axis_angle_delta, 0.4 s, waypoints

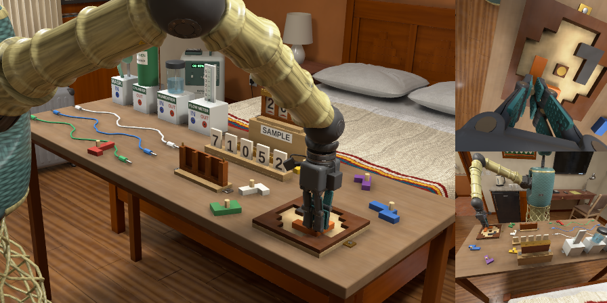R 656 -574 55, 0 0 -100, 98 20 0, 8. Camera -189 -1414 665, 54 76 -36, 82 -57 1

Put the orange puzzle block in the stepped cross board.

position: -0.1 -0.1 -0.6; gripper: 0.0
